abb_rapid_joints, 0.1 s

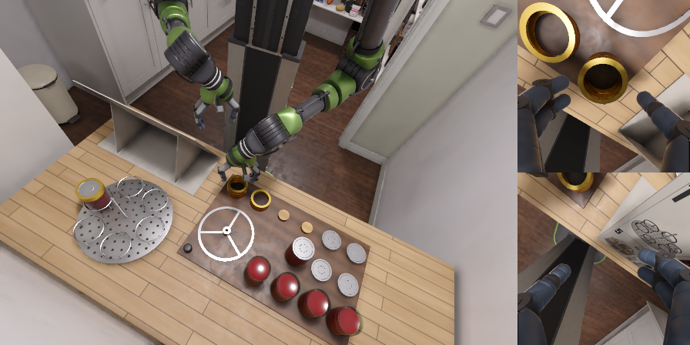R joints -33 -34 136 41 -99 99, 183 -69 232, 0 0 -100, 53 -85 0, 77, tips 0 -48 146, 12 47 147, -12 47 147. L joints -34 -27 110 26 -51 137, 274 43 99, 0 0 -100, 39 -92 0, 77, tips 0 47 146, 12 -47 147, -12 -46 147. Torso joints 807. Base. Camera 703 122 800, -56 -2 -83, -26 95 15
T_ROB_R: MoveAbsJ [-33.1,-33.5,136.3,40.6,-98.8,99.2], vmax, fine, tool0;
T_ROB_R: g_MoveTo 77.3;
T_ROB_R: Set_thumb [0.0,-47.6,145.7];
T_ROB_R: Set_index [11.5,46.6,146.7];
T_ROB_R: Set_middle [-11.5,46.9,146.7];
T_ROB_L: MoveAbsJ [-34.2,-26.7,110.3,26.2,-51.5,136.6], vmax, fine, tool0;
T_ROB_L: g_MoveTo 76.6;
T_ROB_L: Set_thumb [0.0,47.4,145.8];
T_ROB_L: Set_index [11.5,-46.7,147.2];
T_ROB_L: Set_middle [-11.5,-45.9,146.9];
Set_torso [807.4];
Set_base [0.0,0.0,0.0];

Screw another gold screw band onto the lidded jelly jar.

T_ROB_R: g_MoveTo 77.5;
T_ROB_R: Set_thumb [0.0,-48.3,145.7];
T_ROB_R: Set_index [11.5,46.8,146.6];
T_ROB_R: Set_middle [-11.5,46.9,146.6];
T_ROB_L: MoveAbsJ [-34.2,-26.4,109.0,26.6,-50.5,135.9], vmax, fine, tool0;
T_ROB_L: g_MoveTo 77.2;
T_ROB_L: Set_thumb [0.0,47.7,145.8];
T_ROB_L: Set_index [11.5,-47.0,147.2];
T_ROB_L: Set_middle [-11.5,-46.3,146.9];
Set_base [0.1,0.0,0.0];
